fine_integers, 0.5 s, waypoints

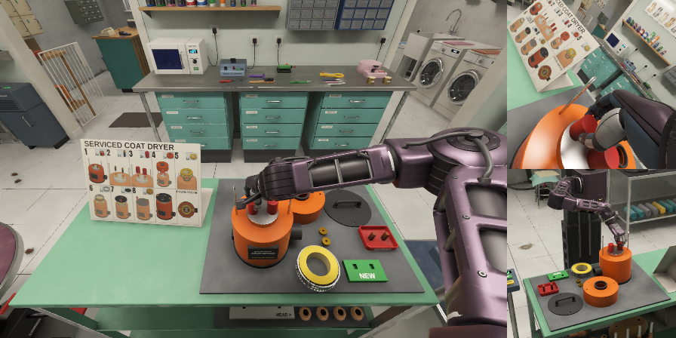R 490 -37 214, 3 4 -100, 96 27 4, 22, tips 12 21 104, 20 57 106, 4 55 106, -8 36 47, -18 35 42. Base. Camera 136 -8 651, 75 -6 -66, -8 -100 0
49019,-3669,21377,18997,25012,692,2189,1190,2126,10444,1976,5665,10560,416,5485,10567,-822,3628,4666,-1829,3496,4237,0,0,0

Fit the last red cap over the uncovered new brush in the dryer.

49010,-3670,21331,18992,25004,713,4421,1204,1069,10396,1979,6803,10480,464,6816,10487,-822,3528,5016,-1779,3296,4537,11,-2,4
